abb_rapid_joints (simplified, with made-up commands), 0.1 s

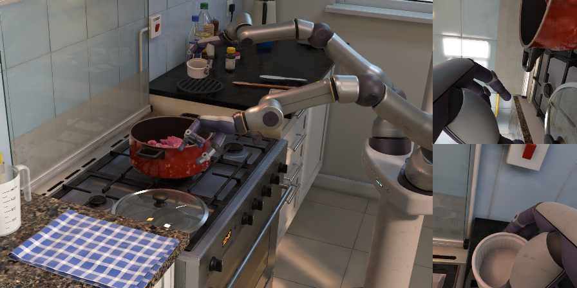R joints 3 44 55 -50 39 69, 757 -414 231, 35 16 -92, 67 -73 12, 81, tips 16 3 137, 27 100 138, 5 101 138, -16 96 134. L joints 1 47 64 -22 1 -50, 818 332 200, 67 39 -63, -66 70 -26, 34, tips 17 -13 137, 26 -89 139, 5 -37 98, -11 -31 88. Camera 902 1826 896, -9 -91 -41, -100 9 4
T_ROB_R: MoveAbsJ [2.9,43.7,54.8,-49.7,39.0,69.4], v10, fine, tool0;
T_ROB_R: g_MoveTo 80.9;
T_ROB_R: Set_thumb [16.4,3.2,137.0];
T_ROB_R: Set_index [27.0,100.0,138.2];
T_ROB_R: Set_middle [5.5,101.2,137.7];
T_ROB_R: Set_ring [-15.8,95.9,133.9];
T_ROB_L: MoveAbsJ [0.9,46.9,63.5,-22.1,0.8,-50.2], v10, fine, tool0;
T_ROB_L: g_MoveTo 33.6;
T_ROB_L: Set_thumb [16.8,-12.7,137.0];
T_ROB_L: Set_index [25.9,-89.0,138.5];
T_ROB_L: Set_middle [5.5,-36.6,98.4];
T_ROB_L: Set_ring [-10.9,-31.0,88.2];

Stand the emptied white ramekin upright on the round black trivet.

T_ROB_R: MoveAbsJ [7.1,42.0,55.5,-38.9,36.3,66.6], v500, fine, tool0;
T_ROB_R: g_MoveTo 65.7;
T_ROB_R: Set_thumb [18.1,31.2,135.9];
T_ROB_R: Set_index [26.1,85.7,138.8];
T_ROB_R: Set_middle [5.5,91.9,137.0];
T_ROB_R: Set_ring [-16.8,93.9,133.9];
T_ROB_L: MoveAbsJ [3.1,52.2,59.2,-13.0,-5.4,-65.7], v400, fine, tool0;
T_ROB_L: g_MoveTo 33.2;
T_ROB_L: Set_index [25.8,-89.1,138.5];
T_ROB_L: Set_middle [5.5,-36.5,98.3];
T_ROB_L: Set_ring [-10.8,-31.0,88.2];
